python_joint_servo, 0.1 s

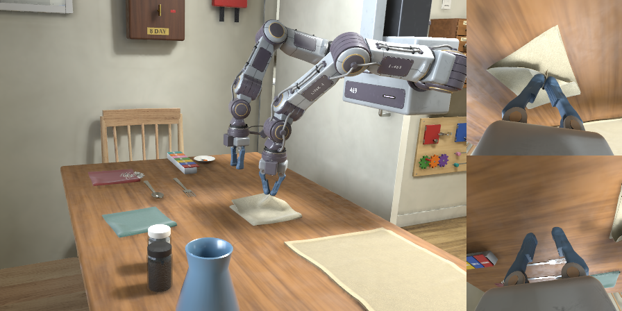R joints 112 13 25 91 30 -21 -18, 422 -198 80, 0 0 -100, -7 100 0, 25. L joints 103 -12 34 75 30 -24 58, 411 12 57, 2 -7 -100, -78 62 -6, 2. Torso joints 481. Base. Camera 993 1073 463, -39 -89 -25, -92 39 3
right.servo_j([1.963, 0.223, 0.430, 1.585, 0.522, -0.368, -0.306])
right.gripper.move(0.025)
left.servo_j([1.802, -0.217, 0.591, 1.315, 0.518, -0.418, 1.005])
left.gripper.move(0.002)
torso.move(0.481)
base.move(0.000, 0.000, 0.000)

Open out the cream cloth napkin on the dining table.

right.servo_j([1.956, 0.201, 0.449, 1.592, 0.528, -0.357, -0.278])
left.servo_j([1.834, -0.184, 0.536, 1.357, 0.425, -0.421, 0.811])
left.gripper.move(0.005)
